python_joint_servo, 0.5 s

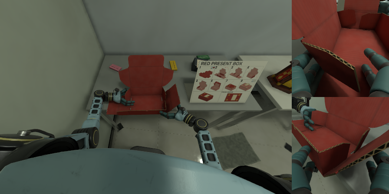R joints -18 8 -1 100 84 -51 -5, 432 -95 835, 57 78 -27, 82 -56 12, 110, tips 18 -64 130, 19 62 131, -19 63 131, -19 -63 131. L joints 12 8 16 63 77 -85 -12, 491 171 808, 30 -90 -30, -95 -32 1, 90, tips 19 53 131, 19 -53 131, -19 -53 132, -19 53 131. Torso joints 746. Base. Head 8 58. Camera 118 9 1432, 53 8 -85, 14 -99 0
right.servo_j([-0.322, 0.142, -0.016, 1.745, 1.471, -0.883, -0.096])
right.gripper.move(0.110)
right.move_thumb(0.018, -0.064, 0.130)
right.move_index(0.019, 0.062, 0.131)
right.move_middle(-0.019, 0.063, 0.131)
right.move_ring(-0.019, -0.063, 0.131)
left.servo_j([0.205, 0.132, 0.274, 1.095, 1.343, -1.492, -0.216])
left.gripper.move(0.090)
left.move_thumb(0.019, 0.053, 0.131)
left.move_index(0.019, -0.053, 0.131)
left.move_middle(-0.019, -0.053, 0.132)
left.move_ring(-0.019, 0.053, 0.131)
torso.move(0.746)
base.move(0.000, 0.000, 0.000)
head.move(0.141, 1.010)

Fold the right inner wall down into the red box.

right.servo_j([-0.332, 0.141, -0.105, 1.854, 1.215, -0.825, 0.140])
right.gripper.move(0.095)
right.move_thumb(0.019, -0.060, 0.132)
right.move_index(0.019, 0.061, 0.132)
right.move_middle(-0.019, 0.062, 0.131)
right.move_ring(-0.019, -0.062, 0.131)
left.servo_j([0.126, 0.101, 0.295, 1.190, 1.366, -1.444, -0.425])
left.gripper.move(0.074)
left.move_thumb(0.019, 0.052, 0.131)
left.move_index(0.019, -0.045, 0.132)
left.move_middle(-0.019, -0.052, 0.131)
left.move_ring(-0.019, 0.048, 0.132)
